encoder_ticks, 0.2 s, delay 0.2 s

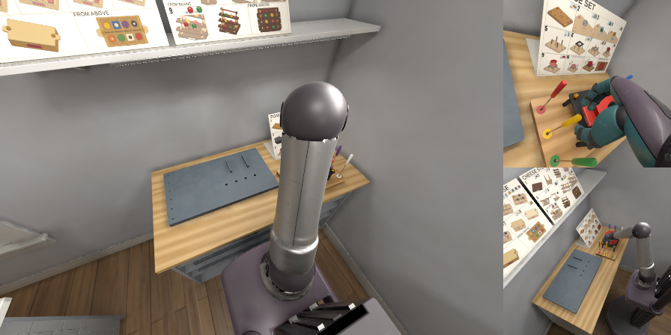R joints 25 25 -16 113 7 3 3, 459 -312 227, 4 -4 -100, 69 -72 6, 33, tips 15 23 124, 23 71 125, 6 71 125, -10 41 66, -22 39 59. Torso joints 809. Base. Camera 13 122 832, 60 -26 -76, -39 -92 0
2327,2328,1869,3336,2131,2084,2080,33,15,23,124,23,71,125,6,71,125,-10,41,66,-22,39,59,809,0,0,2048

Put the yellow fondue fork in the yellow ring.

2344,2381,1890,3345,2133,2022,2083,19,15,29,124,23,62,125,6,62,125,-10,40,66,-21,39,60,809,0,0,2048
